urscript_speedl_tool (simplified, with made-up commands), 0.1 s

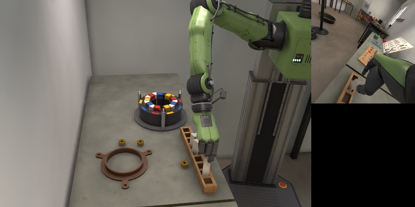R 178 606 722, 0 100 0, 13 0 -99, 20, tips 15 22 124, 16 72 125, 6 43 74, -10 40 66. Base. Camera 725, 1 50 86, 100 -2 0

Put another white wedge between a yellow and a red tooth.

speedl(in_tool([0.005, -0.020, 0.005, -0.01, 0.00, -0.17]), a=5)
rq_move(202)
set_thumb([0.000, 0.000, 0.000])
set_index([0.000, 0.000, 0.000])
set_middle([0.000, 0.000, 0.000])
set_ring([0.000, 0.000, 0.000])
set_base([0.000, 0.000, 0.00])
